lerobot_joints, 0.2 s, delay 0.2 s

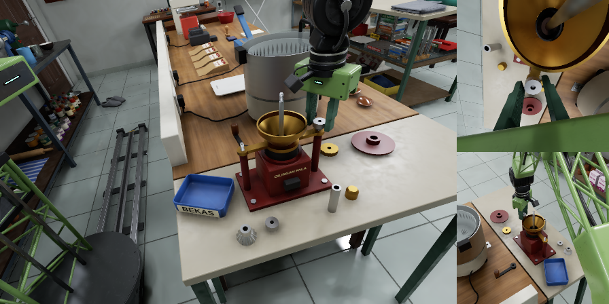R joints 2 59 90 0 31 -45, 950 -25 144, 0 0 -100, -69 73 0, 33. Torso joints 875. Base. Camera 788 -480 461, -8 78 -62, 99 0 -13
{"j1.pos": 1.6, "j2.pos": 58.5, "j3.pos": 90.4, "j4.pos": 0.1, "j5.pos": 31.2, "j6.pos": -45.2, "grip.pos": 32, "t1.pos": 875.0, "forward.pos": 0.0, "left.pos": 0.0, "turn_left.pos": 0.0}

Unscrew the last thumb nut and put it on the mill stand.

{"j1.pos": 1.6, "j2.pos": 58.5, "j3.pos": 90.4, "j4.pos": 0.1, "j5.pos": 31.2, "j6.pos": -39.7, "grip.pos": 20, "t1.pos": 875.0, "forward.pos": 0.0, "left.pos": 0.1, "turn_left.pos": 0.0}
